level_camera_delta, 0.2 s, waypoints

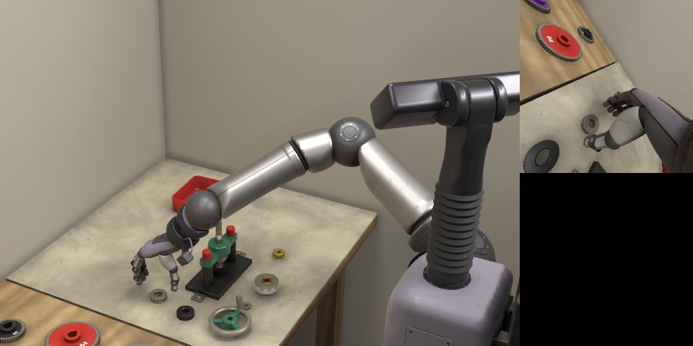R -189 957 1299, 0 100 0, -94 0 33, 58, tips 13 4 105, 18 74 105, 3 74 105, -10 74 102. Base. Camera 1848, 1 48 88, 100 -1 0

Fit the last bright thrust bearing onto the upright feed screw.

R500503500500500500492t500504500i500496500m500495500r500496500 B500500500
